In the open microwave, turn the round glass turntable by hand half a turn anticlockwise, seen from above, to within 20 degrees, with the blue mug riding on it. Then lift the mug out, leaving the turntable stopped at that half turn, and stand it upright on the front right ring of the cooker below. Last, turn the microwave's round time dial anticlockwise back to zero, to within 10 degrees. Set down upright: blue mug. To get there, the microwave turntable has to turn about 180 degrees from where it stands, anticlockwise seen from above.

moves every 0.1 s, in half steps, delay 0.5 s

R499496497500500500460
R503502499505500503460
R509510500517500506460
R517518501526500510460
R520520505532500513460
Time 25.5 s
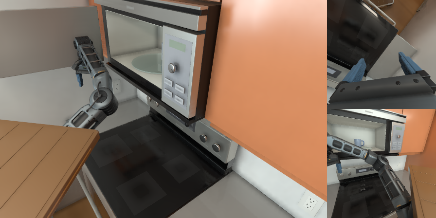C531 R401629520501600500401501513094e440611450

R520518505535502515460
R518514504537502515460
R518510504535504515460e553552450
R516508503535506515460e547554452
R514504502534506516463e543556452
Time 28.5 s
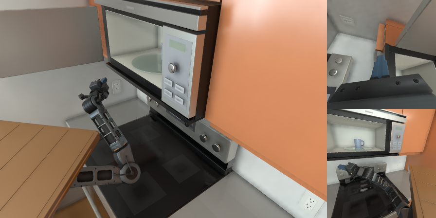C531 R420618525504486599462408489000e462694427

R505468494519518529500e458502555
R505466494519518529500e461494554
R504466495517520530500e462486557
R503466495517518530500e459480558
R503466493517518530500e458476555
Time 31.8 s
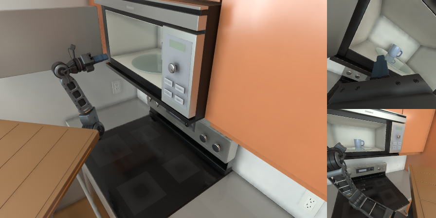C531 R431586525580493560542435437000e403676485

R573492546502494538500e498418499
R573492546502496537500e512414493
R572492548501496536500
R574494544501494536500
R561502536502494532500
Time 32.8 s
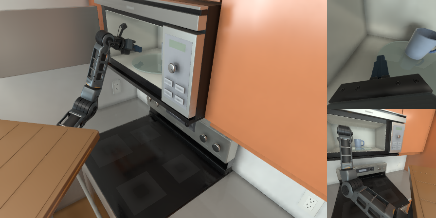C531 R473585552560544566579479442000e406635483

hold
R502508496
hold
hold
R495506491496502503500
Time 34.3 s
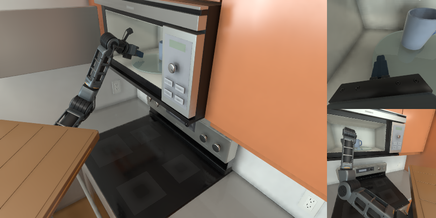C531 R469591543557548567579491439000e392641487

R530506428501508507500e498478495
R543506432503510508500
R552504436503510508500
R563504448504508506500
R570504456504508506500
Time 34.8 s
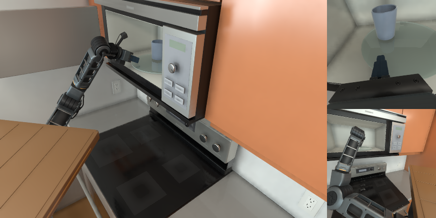C531 R468591521561547564574497433000e381635488

R575504467503508508500
R580504476503508508500
R583504489504508506500
R581504501504508506500
R580504514504508506500
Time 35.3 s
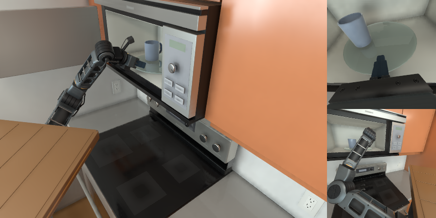C531 R481591505563548561568503427000e390630485

R576504523505508504500
R566502529505508504500
R552502529504506506500
R535504523503504504500
R521504517
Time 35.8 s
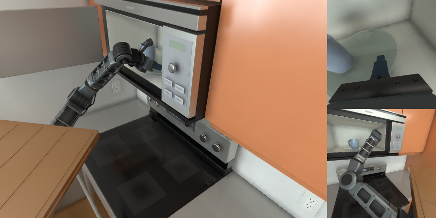C531 R502591502565549558562510422000e405626480

R509504509501502503500
hold
R500504500
hold
R500500500
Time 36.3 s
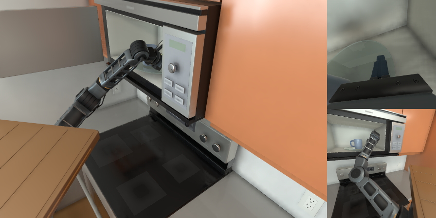C531 R517591508567548556557514419000e413624476

R498484499497498501500
R492466494498496499540
R474462481503488495540
R456474472505478494540
R444484469506470492540
R440486467505468489540
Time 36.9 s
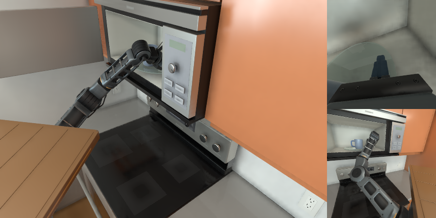C531 R518591509567549556557514419000e414623476

R440488473506468487540
R442490483506468487540
R444490493505466489540
R446492501505466489540
R449492509505466489540
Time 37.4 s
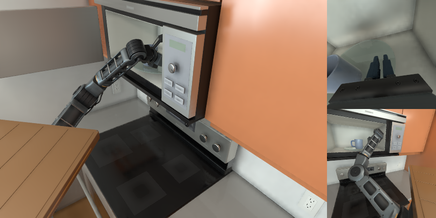C531 R506585503557542571573512433023e408620476

R451494514505468489535
R453494515504468491500
R457496515504470491500
R468496511503478493500
R477496507503486495500
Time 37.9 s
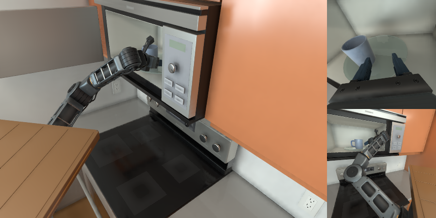C531 R492583503536533587591506460068e403617477

hold
R496496498
hold
hold
R505496527
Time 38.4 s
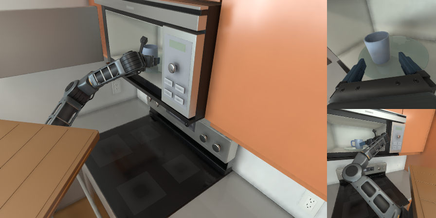C531 R482583507518527595598500482094e401616477

R509496555502498501500
R508500566
R508498557
R507496545
R506496534
R503496517
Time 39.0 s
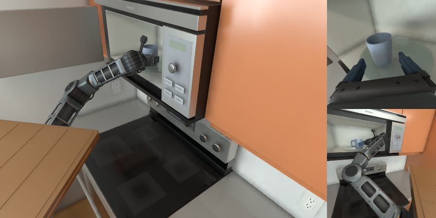C531 R483583513516527595599500483094e401616477

hold
hold
R497498496500500500460
R498498499500500500460
R499496497500500500460
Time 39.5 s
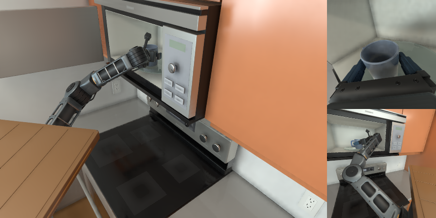C531 R485583525516527595599500483094e402617477

hold
R499496497500500500460
R499496497500500500460
R499494497500500500490
R499482497501500498490
R497470496501500498490
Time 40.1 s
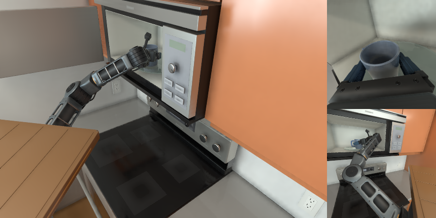C531 R485583525516527595599500483081e402617477

R498476495
R498486495
hold
hold
hold
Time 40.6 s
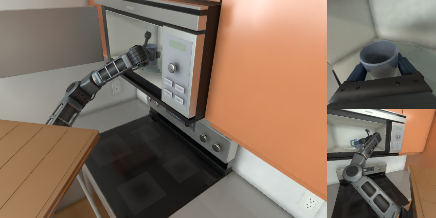C531 R485581525516527595599500483079e403616477

R499496497
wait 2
R489496468502512501500
R479494437502522501500
R469494412500530500500
R469496399497536501500
R467494393499538502500
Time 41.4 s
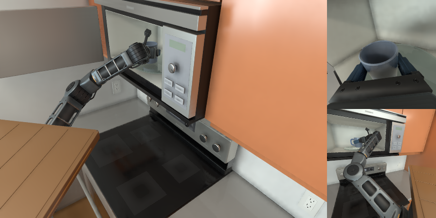C531 R485580525516527595599500483079e403615476

R465494388500538500500
R464496390500538500500
R464496390500540500500e461508508
R465504392499536502500e454500504
R461516395499532502500e446496501
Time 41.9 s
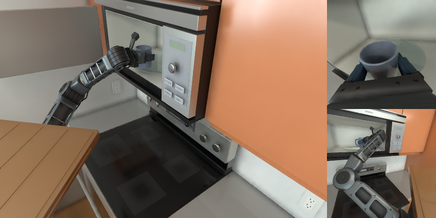C531 R477579502543527586590500456079e390619481

R464546417500520500500e445508505
R468576442e438512504
R478596472499496502500e443514504
R483606490499488502500e458518504
R495608496498488499500e462510500
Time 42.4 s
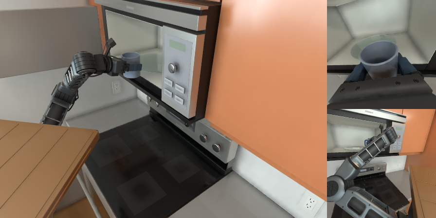C531 R467581474569527568570501429079e379621483

R506608496500490500500e477512502
R520602494e506526512
R537600493499502502500e528540516
R553592490499508502500
R566586487500512500500
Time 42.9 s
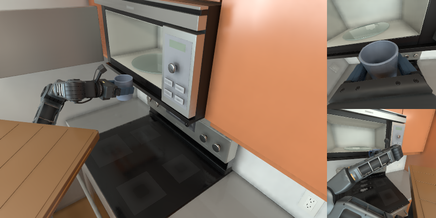C531 R462607466566526570573500431079e365625484

R578574484500518500500
R586566483500522500500
R590562483500526500500
R593560482500528500500
R592562479500532500500
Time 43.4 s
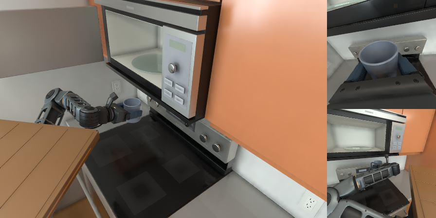C531 R474635465568527568571501429079e373635488

R586564477500536500500
R576562474500538500500
R568560475502538501500
R555556473503540499500
R542552473501540498500
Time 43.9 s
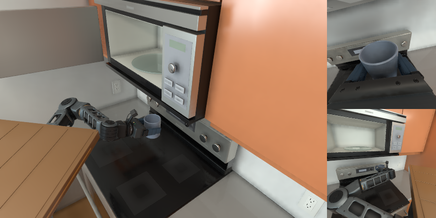C531 R498653461582527550552500414079e384650490

R529546476500538500500
R520542476500540500500
R510538474500540500500
R499534473500540500500
R490530475500540500500
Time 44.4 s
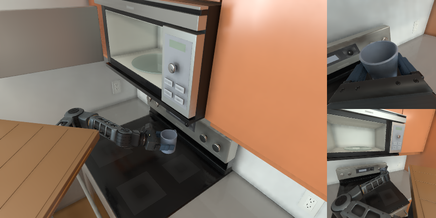C531 R516671454595527518518501402079e385664490

R483526476500540500500
R478524476500538500500
R472522475500538500500
R465518477500538500500
R458516476502538501500
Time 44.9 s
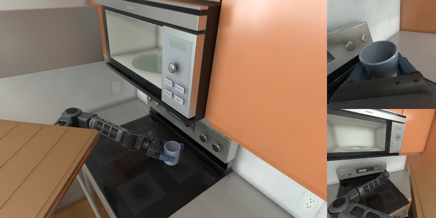C531 R518683447594528482481500402079e380659490

R452514475503540499500e518432484
R448514475500540500500e520448485
R444512478500540500500e519462489
R442510477500538500500e515476492
R446510479500536500500e508494497
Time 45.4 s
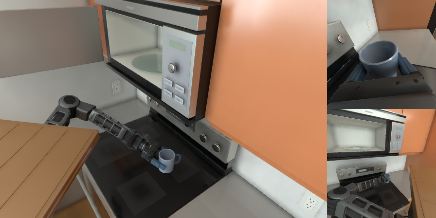C531 R509691440582528450448500415079e381639488

R451508481500532500500e504508502
R461504484500524500500
R475502488500516500500
R487498494501510498500
hold
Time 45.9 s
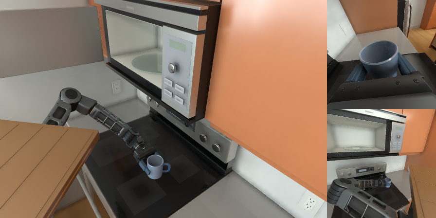C531 R495696434559528424421500438079e385631486

hold
hold
R486510491498508499500
R471526486498518499500e506530507
R459542483498526499500e508548511
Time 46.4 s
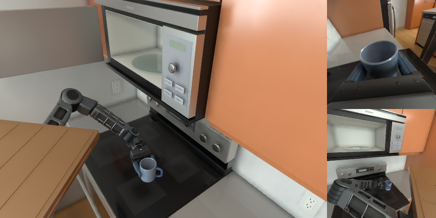C531 R488698432548528417413500450079e385632486

R454552480500528500500
R464554483500522500500
R477550489500514500500
R489542495500508500500
R495536496e513526502
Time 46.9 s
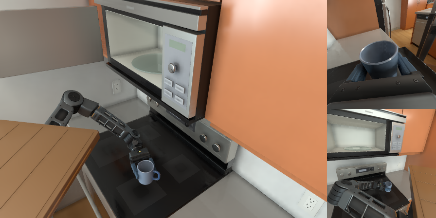C531 R483703430538527411408500461079e387637488

R497528496e511520501
R498516499
R498508499
hold
hold
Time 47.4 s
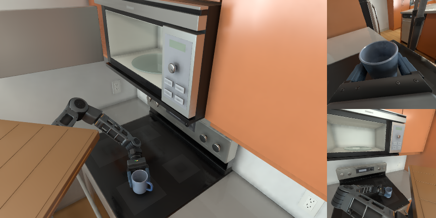C531 R477717427527526407404500472079e390648489

R498510499502500501515
hold
hold
hold
hold
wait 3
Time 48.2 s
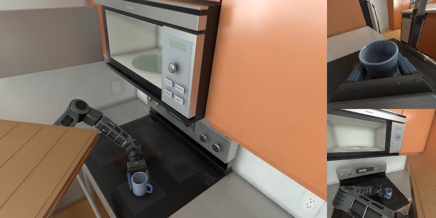C531 R477718427527526407404500472079e390649489

hold
hold
R497468507
R493436519e484456497
R492412527e477438493
R497400525499498497462e473436492
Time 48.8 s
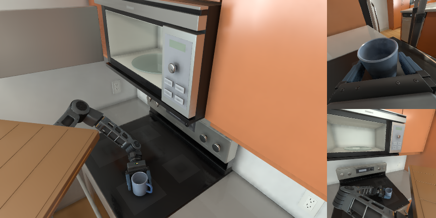C531 R477720427527527407404500472094e391649489

R509394504496494494500e471444491
R522394482494490490500e473456492
R534400461490486489500e478472494
R542406449489482486500e481486498
R545410444490480484500e485496499
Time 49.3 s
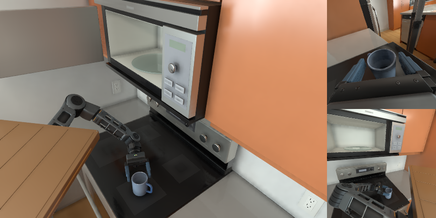C531 R476703433528526408404501471094e386637488

R546410445490480484500e488504501
R546410445489480486500e494512504
R547408443488480483500e499520506
R545406442488480483500
R545410444488480483500
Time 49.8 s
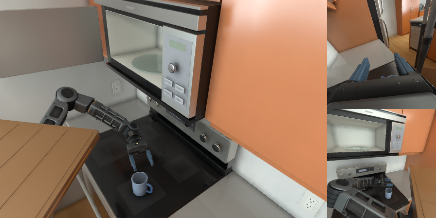C531 R485677423543516411410508458062e380629486

R545408444488478483500
R546408445488478483500
R546406445488478483500
R544408445488478483500
R544406445489478481500
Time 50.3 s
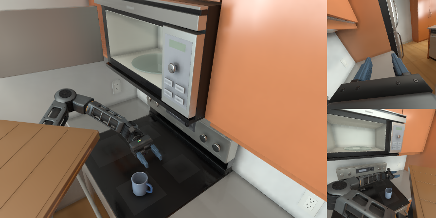C531 R498653408559500419420515442056e382635487

R544408445489478481500e613604472
R544408445488478483500e629598453
R543408447488478483500
R540408448486478482500
R540406448485478484500
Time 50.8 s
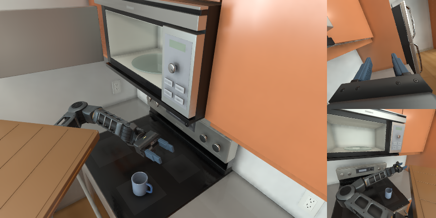C531 R510628394572483433436520426056e399656487

R539404450484476483500
R536402453481476484500
R533402458478474485500e606502393
R529400463476474486500e599492385
R523406471473474487500e585486386
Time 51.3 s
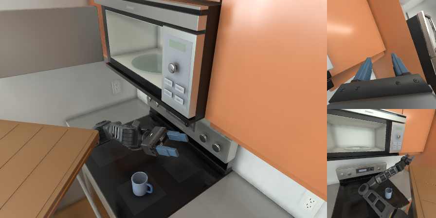C531 R521604380580465451454519413056e433672471

R514414480469474490500
R504424491469476492500
R497432501468480493500
R492442512466482497500
R485452517463482498500
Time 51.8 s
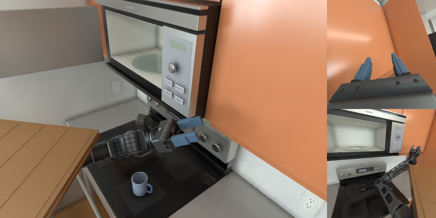C531 R530578370583448478477504403056e459670443

R479462525462484500500
R476468533464486501500
R471476537463488502500
R468482540463490502500e511482459
R463488545463490504500e510488460
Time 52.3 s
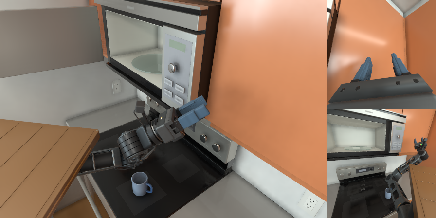C531 R530561372582443510495474403056e470662422

R462494548463492504500e507480468
R460496552463494504500e504480478
R458502555462494506500
R455504556462494506500
R455506554463496504500
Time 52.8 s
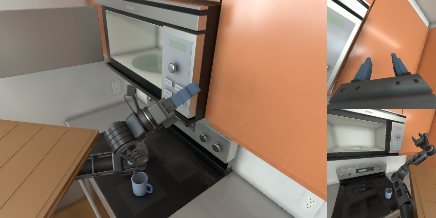C531 R522556384581454537505443418056e473657411

R457506553465496503500
R461504545471496506500
R468502534478496505500e501484483
R479502521484498501500e503496479
R489500508491498500500e502500486
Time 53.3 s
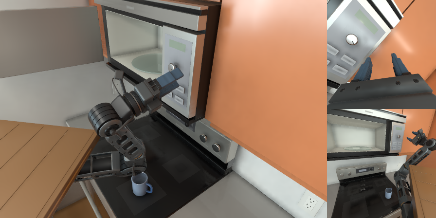C531 R512558399581475553512419443056e474652407

hold
hold
R497496496
hold
hold
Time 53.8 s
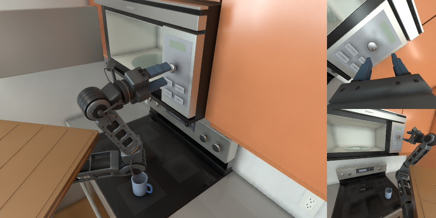C531 R505559408580488558515410460056e474649403

R495496496
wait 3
R497498516492500503490e502500486
R498502537485498504500e504502473
R504504548480498504500e504500469
R507504550480498504500e503498466
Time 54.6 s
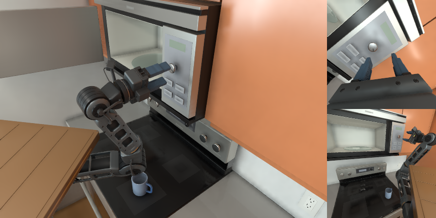C531 R505559408580488559516410460056e474649403

R513502542486498502500e503502466
R521500530e502506472
R522498519e502508487
R516496512
R508496506
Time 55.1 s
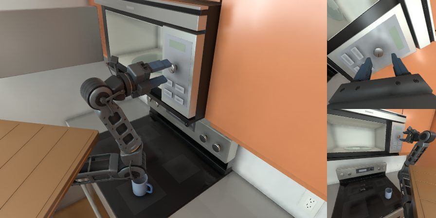C531 R506561418580498560519406473052e475648396

hold
hold
R495496496500500500480
hold
hold
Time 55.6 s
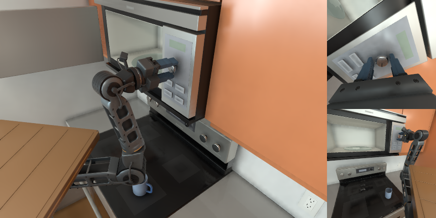C531 R512561424579500561519405475046e475649394

hold
R497496496
hold
R497500496496500498500
R497500496477500483500
R497500496455500465492
R497498496437500450500
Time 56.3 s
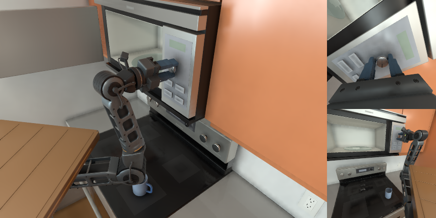C531 R512561424579500561519405475033e475649394

R497498496427500443500e498500430
R495498496423500439500
R495498497421500438500
R495498497423500439500
R495498497423500439500e487488434
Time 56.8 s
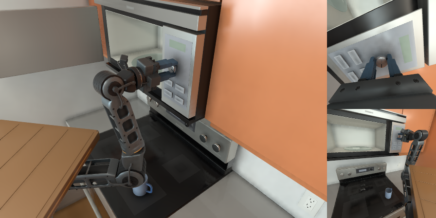C531 R512561424579500561502400497033e475649387

R495498497423500439500
R495498497425500440500
R495496497429500444500
R495496497436500452500e483482452
R495496497458500467500
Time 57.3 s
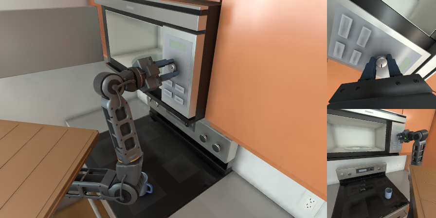C531 R512561424579500561453437561033e473648369

R495496497479500483500
hold
hold
R495496497500500500519
hold
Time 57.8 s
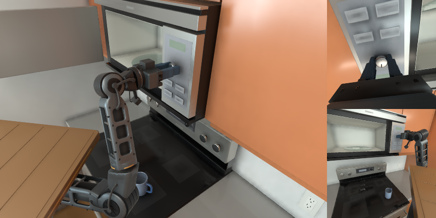C531 R512561424579500561439512578033e469645356

hold
hold
hold
hold
R494498495500502500540
R475498482500500500540
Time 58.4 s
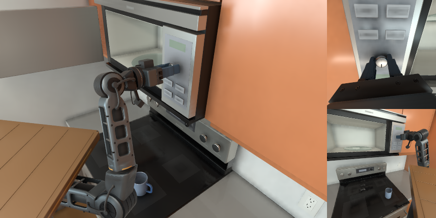C531 R512561424579500561440520577035e469644356

R456496466500500500533
R441496452
R434496448e483494461
R447496457e484496464
R465496472
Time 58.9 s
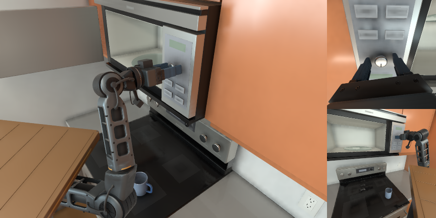C531 R510561423579500561440520577070e468644355

R482498487
hold
hold
R497496496
hold
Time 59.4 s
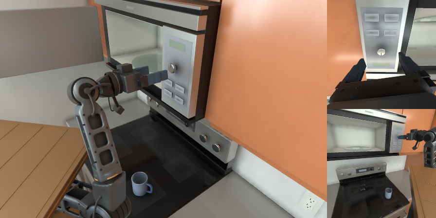C531 R496561412579500561440519578094e465644347

hold
hold
hold
hold
hold
